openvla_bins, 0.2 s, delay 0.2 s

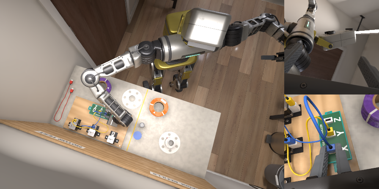R -222 125 1103, -64 -7 76, 33 -93 19, 16. L 628 -182 826, -97 5 -24, 25 8 -97, 110. Base. Camera 1187, -1 -21 -98

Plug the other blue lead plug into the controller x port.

128 129 132 128 128 128 0 128 128 128 128 128 128 255 128 128 128
